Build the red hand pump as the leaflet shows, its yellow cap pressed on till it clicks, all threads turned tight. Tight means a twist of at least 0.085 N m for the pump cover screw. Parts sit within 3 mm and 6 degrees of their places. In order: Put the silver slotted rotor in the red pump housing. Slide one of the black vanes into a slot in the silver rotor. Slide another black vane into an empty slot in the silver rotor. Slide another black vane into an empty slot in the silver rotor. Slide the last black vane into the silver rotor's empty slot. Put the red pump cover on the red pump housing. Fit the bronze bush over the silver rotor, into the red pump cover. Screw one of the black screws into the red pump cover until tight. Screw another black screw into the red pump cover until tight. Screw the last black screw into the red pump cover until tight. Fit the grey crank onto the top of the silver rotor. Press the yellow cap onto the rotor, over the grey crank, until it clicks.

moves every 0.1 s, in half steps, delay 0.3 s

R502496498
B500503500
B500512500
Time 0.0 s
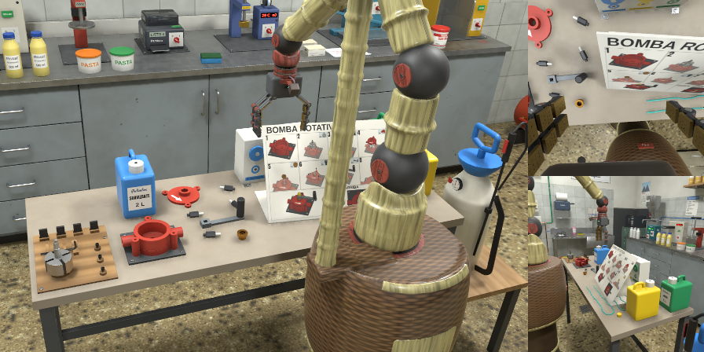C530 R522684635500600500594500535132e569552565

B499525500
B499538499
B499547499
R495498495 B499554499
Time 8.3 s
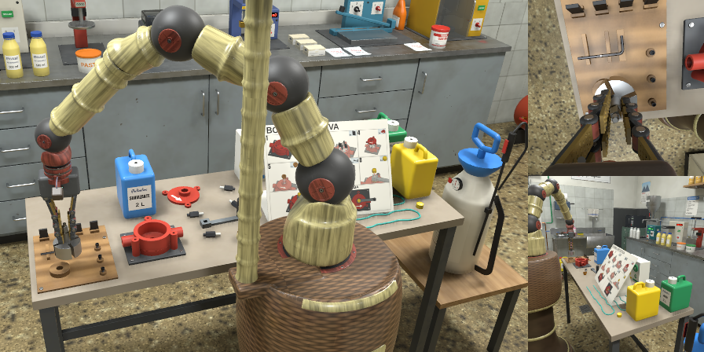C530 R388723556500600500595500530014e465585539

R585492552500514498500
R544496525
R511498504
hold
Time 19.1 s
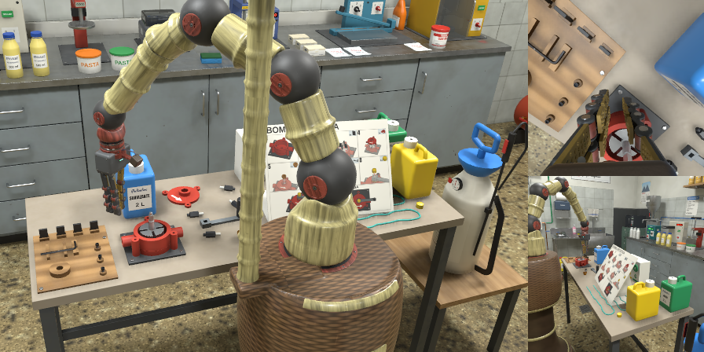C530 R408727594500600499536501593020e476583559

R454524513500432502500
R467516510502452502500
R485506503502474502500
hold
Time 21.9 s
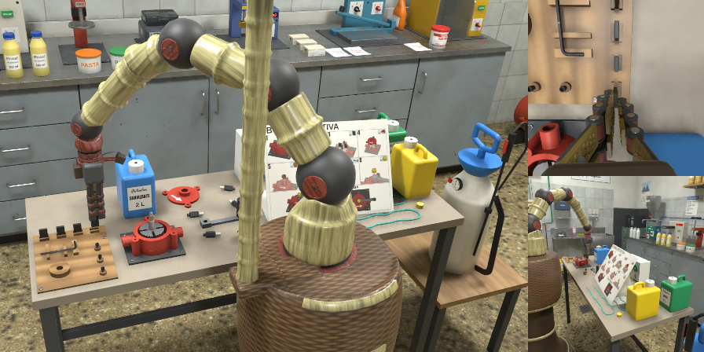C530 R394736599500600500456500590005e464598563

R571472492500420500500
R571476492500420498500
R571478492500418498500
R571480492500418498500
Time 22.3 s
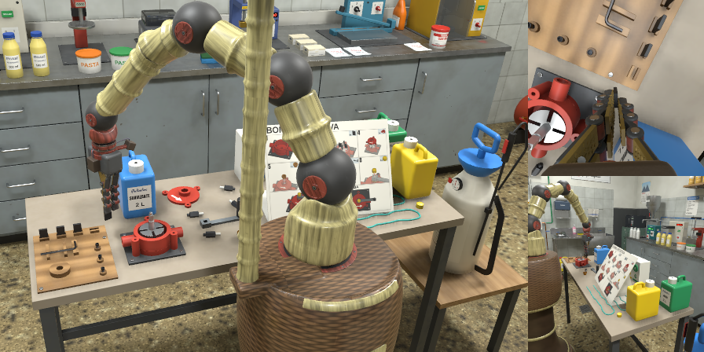C530 R405729597499600500421499562005e472588561

R571484490498418498500
R570490488500422498500
R566498487500428500500
R553506489500446500500
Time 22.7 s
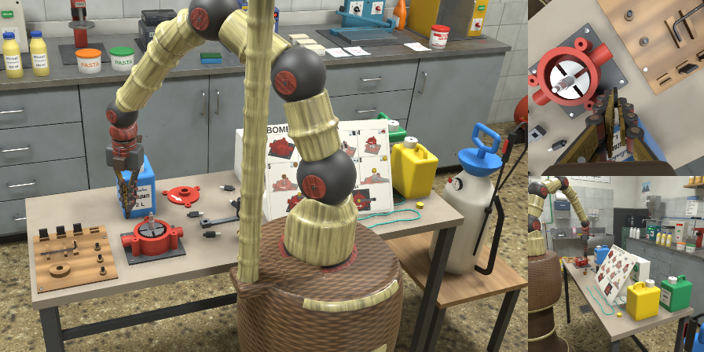C530 R419726596500600500401500510005e480580559

R537506491500462500500
R520504494
hold
hold
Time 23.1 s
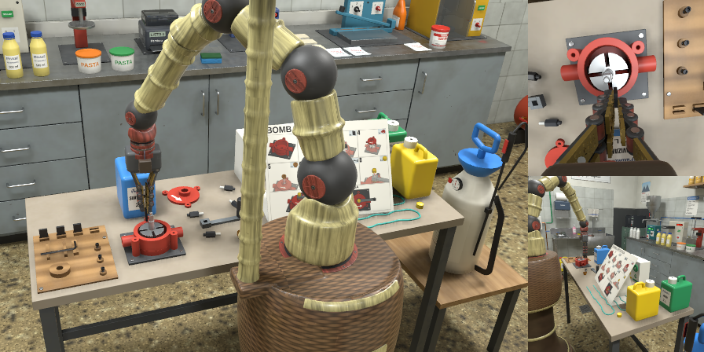C530 R430726594499600500406500467005e487575558

R502494498500500500500
hold
R505498497500498502500
R505506495499498506500
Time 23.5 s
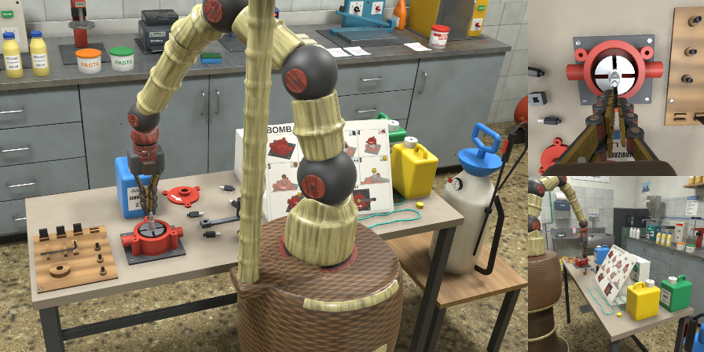C530 R432727594500600500408500462005e487575558

R507510493499500506500
R505508495
R503506496
R502506498
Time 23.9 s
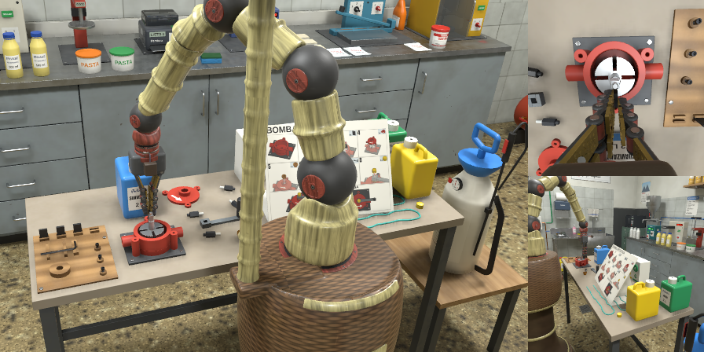C530 R432728593498600499408498461005e488575558

hold
hold
hold
R502506498
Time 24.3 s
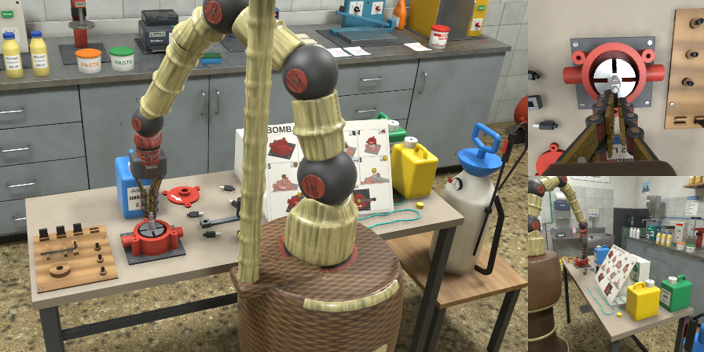C530 R432729593497600499408497461005e487576559

R502514498
R502518498
R502516498
R502514498
R502512498502500502510
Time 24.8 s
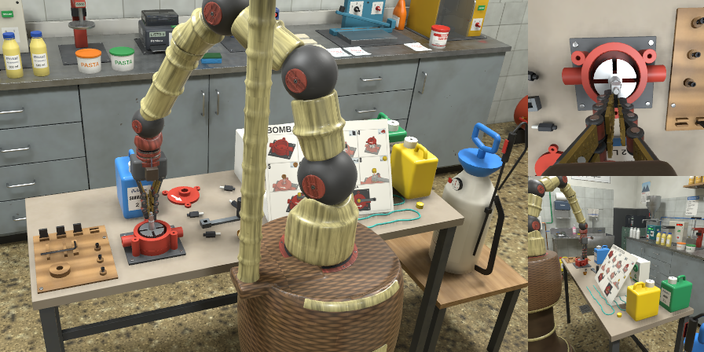C530 R432731593497600499408497461005e486577559

R502504498
R502498498500500500500
hold
R502496498
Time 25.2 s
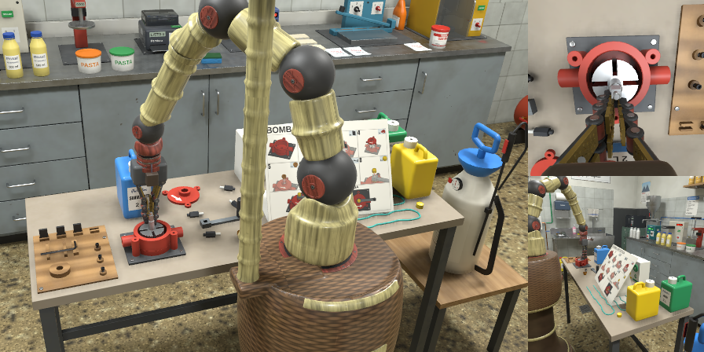C530 R432735593497600499408497461005e485579560

hold
hold
hold
R502484500500500500503
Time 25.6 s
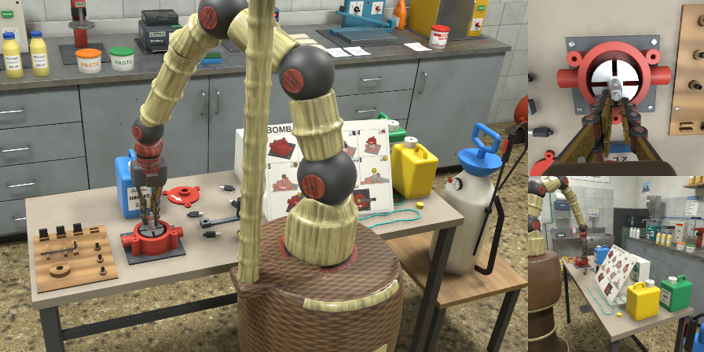C530 R432735592497600499408497461015e485579560

R499472504500502500500
R486466509500510500500
R470472514500520500500
R446484513500542500500
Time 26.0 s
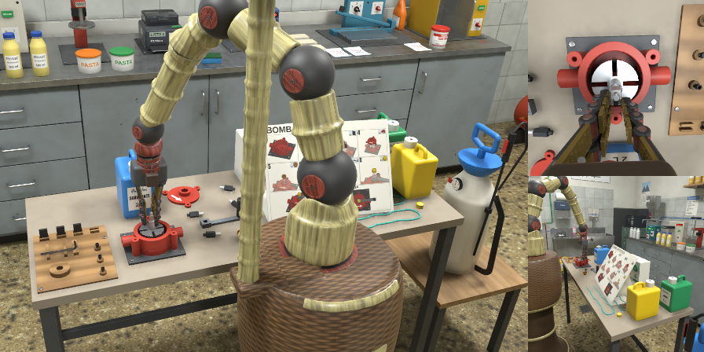C530 R432735592497600499408497461019e485579560

R427494509498562498500
R414504503498576498500
R411508498498582500500
R413510494500586500500
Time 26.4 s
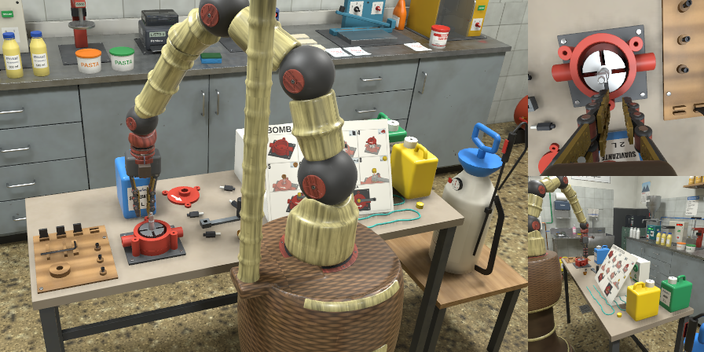C530 R428730595497600500405497470019e484579560

R415510495500586500500
R415510495500584500500
R415512497500584500500
R419512496500580500500
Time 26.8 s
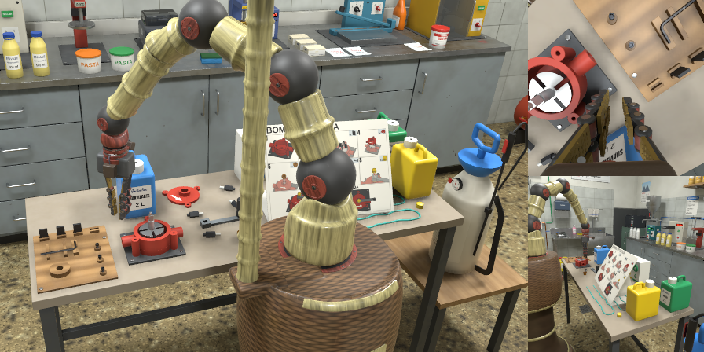C530 R408732595499600500404499530019e474586560

R426510495500574502500
R444506497500556502500
R464502497500538502500
R486498499502520502500
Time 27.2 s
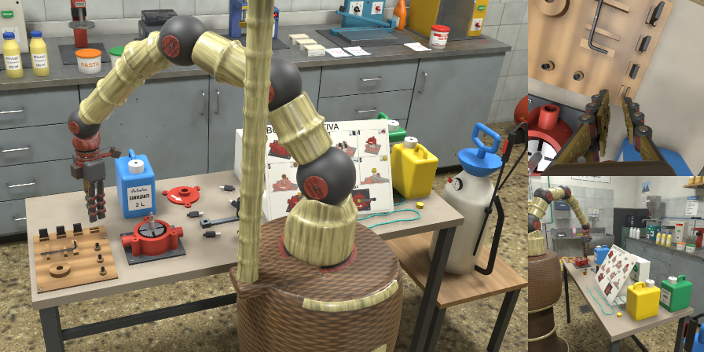C530 R391735595501600500436501577019e463597560

hold
R502494498
R502496498500500500500
hold
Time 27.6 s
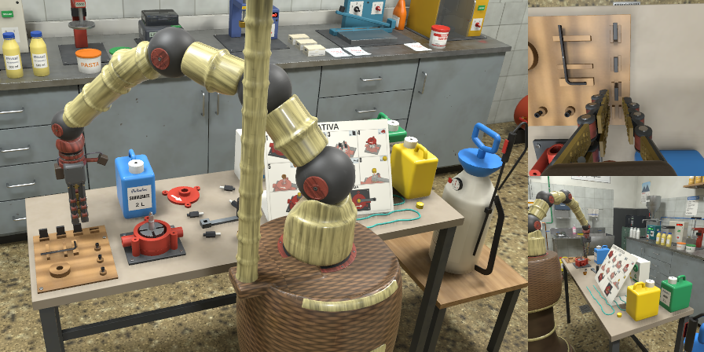C530 R382736594501600500461501592019e458602560

hold
R502508498
R502518498
R502524498
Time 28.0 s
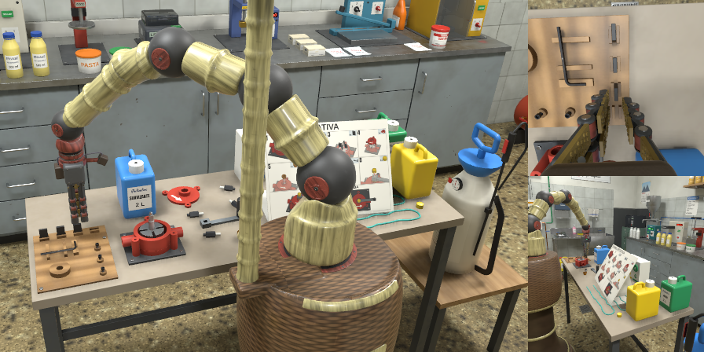C530 R382736594500600500462500593019e458602560

R502520500500498500481
R502512498
R502504498
hold
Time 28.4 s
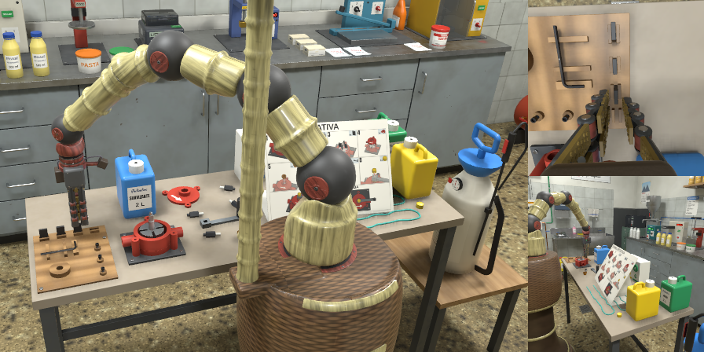C530 R382740594501600500462500593019e457604561

hold
hold
hold
hold
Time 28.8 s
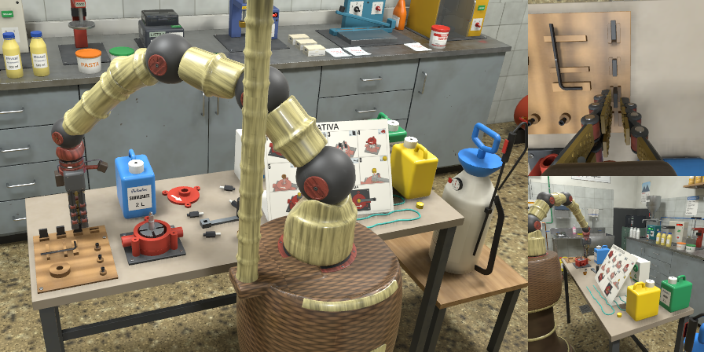C530 R382742594501600500461500592013e457606561

hold
R504480499
R506466499
R516452501
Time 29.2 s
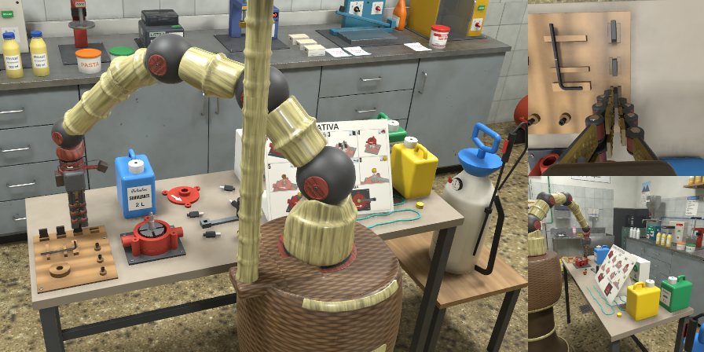C530 R382742594501600500461500592005e457606561

R535454501500498500500
R562454505500496500500
R589460506498494500500
R613464507498494500500
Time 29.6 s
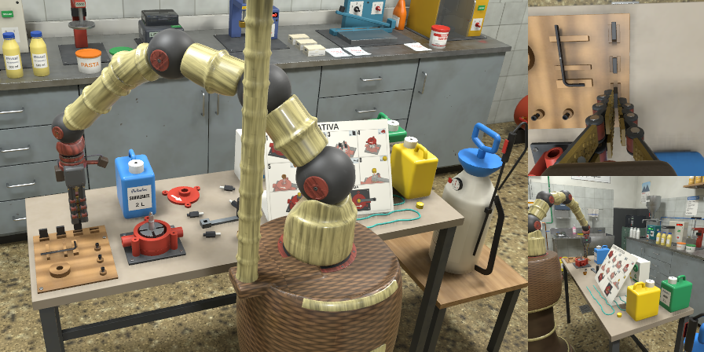C530 R383737594501600500461500592005e459602560

R625468509500492498500
R633472509500492498500
R633474507500490498500
R629480506500492498500
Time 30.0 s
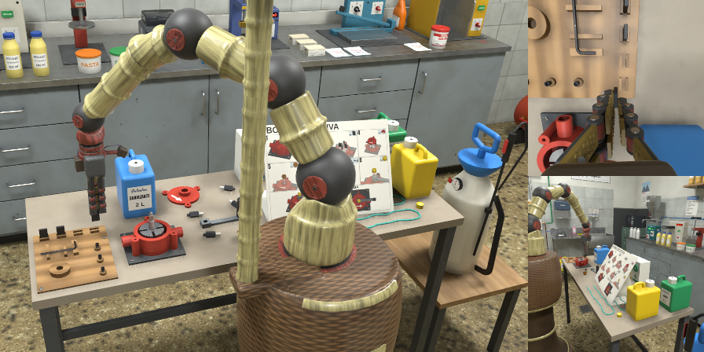C530 R398729596500600499458500591005e469590560

R620484502501494496500
R601492496
R578494488
R555502472498506498500
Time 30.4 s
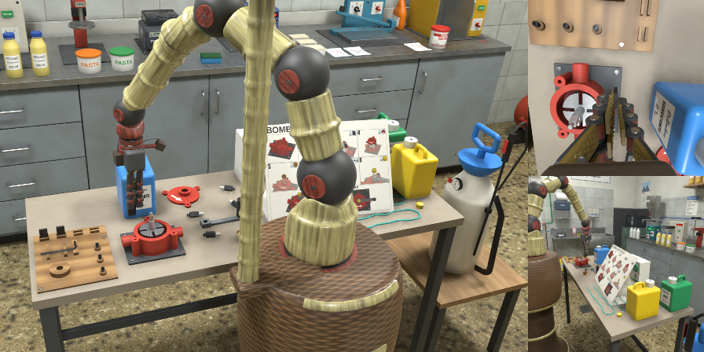C530 R424725598499600500453499588005e484577560

R536504463500512500500
R521508459500514500500
R509506467500514500500
R502504480
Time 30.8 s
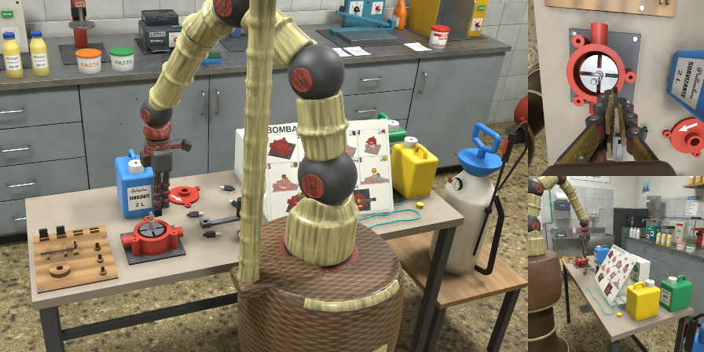C530 R441724595500600500453500588005e493572558

hold
hold
hold
hold
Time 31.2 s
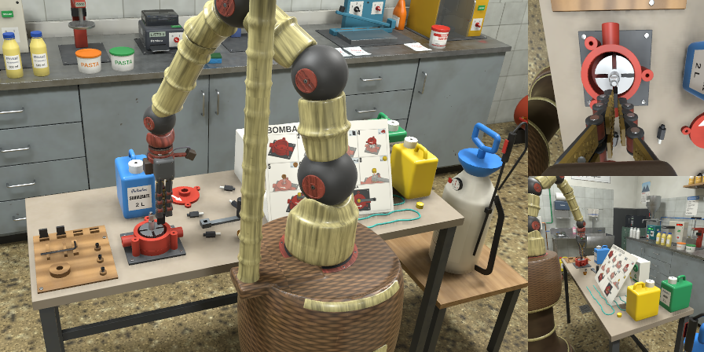C530 R443726589501600500461500592005e493571555

R501502496500502500500
R499508494
R499510496
R500508498502500500500
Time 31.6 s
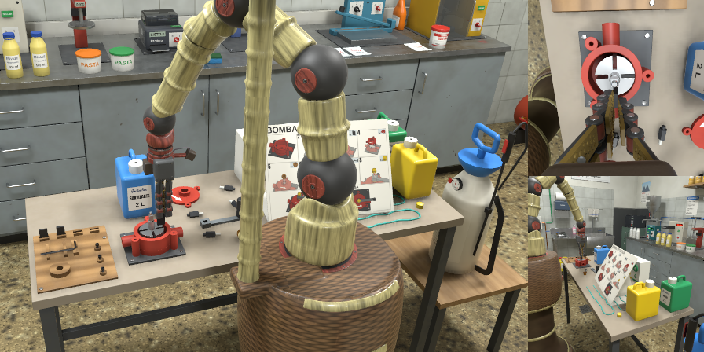C530 R443726589501600500461500592005e493571555

R502506500
R504504499
hold
R502498498
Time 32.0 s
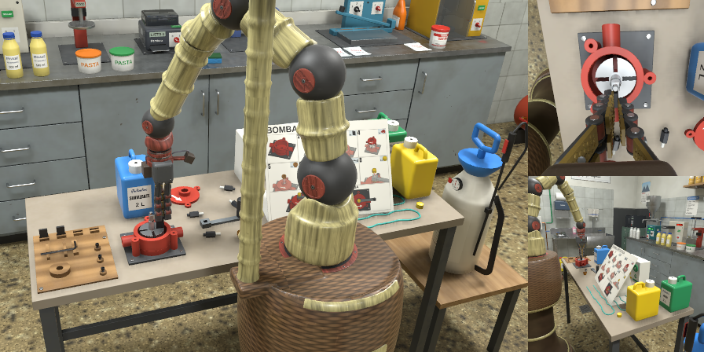C530 R442729588501600500462500592005e492573556

hold
hold
R502504498
R502512498
R502518498
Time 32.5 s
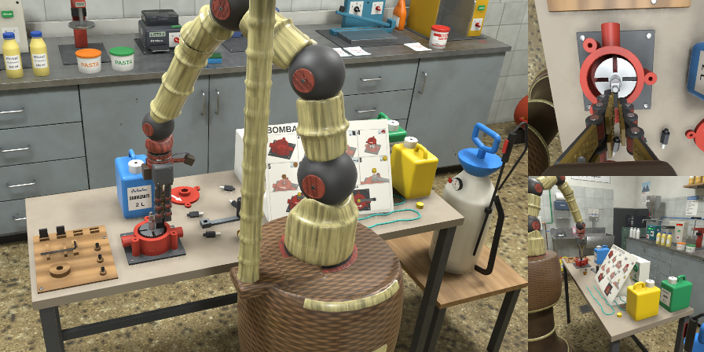C530 R442730588501600500462500592005e491573556

R502518498
R502516498
R502512498500500502510
hold
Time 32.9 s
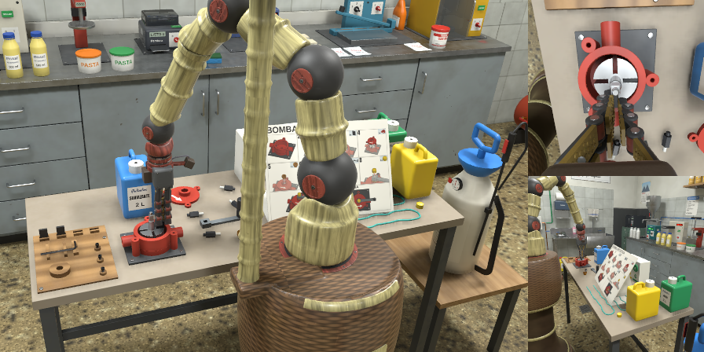C530 R442733588501600500462500592005e490575557

hold
hold
hold
hold
